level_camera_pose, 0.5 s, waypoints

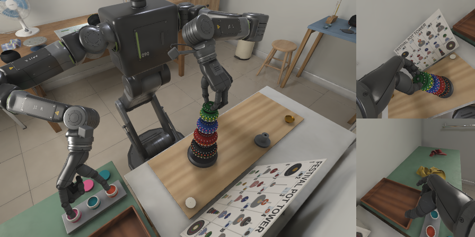R -244 518 185, 46 77 -44, -71 2 -71, 58, tips 15 -3 124, 15 97 125, 6 44 74, -10 41 66, -21 39 59. L 107 412 456, 0 100 2, -60 -1 80, 21, tips 15 -26 124, 23 -62 125, 6 -63 125, -10 -43 56, -22 -42 51. Base. Camera 1515, 0 73 68, 100 1 0
R439629296546577456429502429058t500500500i500500500m500500500r500500500l500500500 L527603364500600502440499580021t500500500i500500500m500500500r500500500l500500500 B500500500

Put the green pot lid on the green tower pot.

R439629296546577456429502429059 L527606364500600502440499580006t499489497i500504499m500505498l500500501
